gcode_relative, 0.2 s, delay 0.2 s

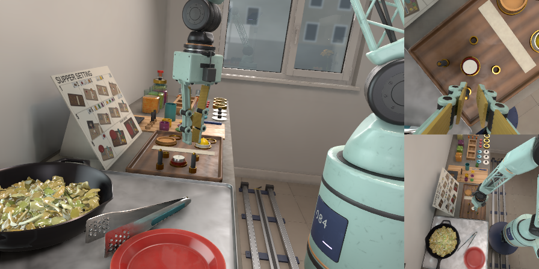R 442 -279 117, 0 0 -100, -86 -51 0, 23. Base. Camera 596 599 385, -20 -94 -28, -98 18 9

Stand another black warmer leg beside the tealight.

G91 G1 X8.8 Y-47.6 Z-0.4 A0.0 B0.0 C0.0 S27.6
